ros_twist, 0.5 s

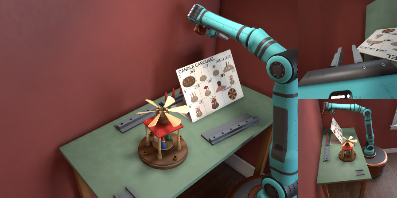R 631 -281 381, -41 -69 -59, -17 70 -70, 29. Camera -178 1022 961, 63 -55 -56, -68 -74 -4

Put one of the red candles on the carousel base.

twist: {linear: {x: 0.062, y: 0.142, z: -0.096}, angular: {x: -0.65, y: -1.16, z: -1.15}}
gripper: {position: 0.029}
